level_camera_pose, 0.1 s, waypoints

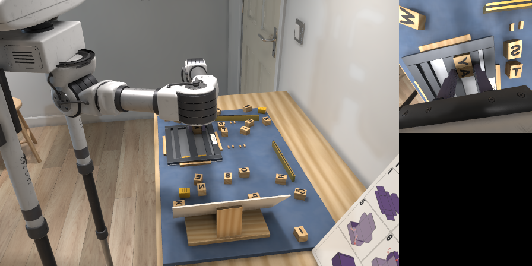R -25 637 1136, -1 100 0, 99 1 12, 37. Base. Camera 677, -1 50 86, 100 3 0
R494659534499600500599501512037 B500500500

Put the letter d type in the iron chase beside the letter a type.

R493656534499600500599501512037
